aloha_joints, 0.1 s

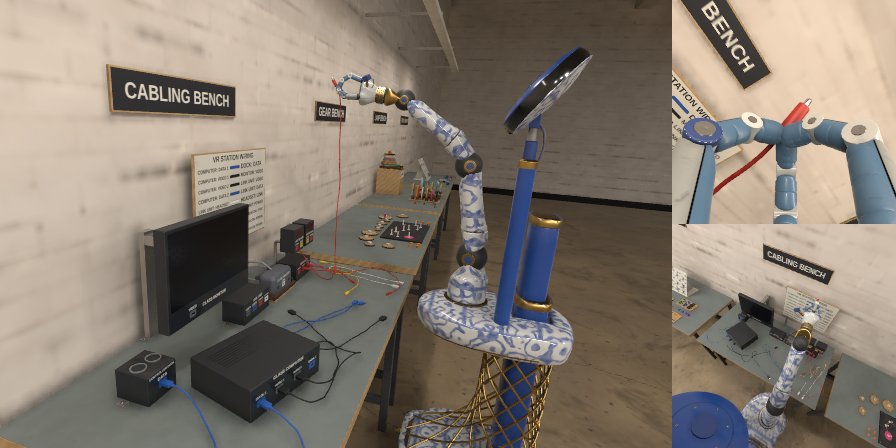R joints 13 3 21 53 -4 27 63, 606 49 819, 99 9 13, 1 -87 50, 0, tips 0 -9 134, 5 3 131, -7 6 135. Torso joints 529. Base. Camera 106 1548 702, 29 -92 -24, -95 -32 6
[0.233, 0.054, 0.358, 0.920, -0.076, 0.468, 1.092, 0.00, 0.000, -0.009, 0.134, 0.005, 0.003, 0.131, -0.007, 0.006, 0.135, 0.529, 0.000, 0.000, 0.000]

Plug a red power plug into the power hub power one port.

[0.137, 0.090, 0.335, 0.879, -0.381, 0.509, 1.328, 0.10, 0.000, 0.010, 0.118, -0.014, -0.008, 0.112, 0.016, -0.009, 0.110, 0.529, 0.000, 0.000, 0.000]
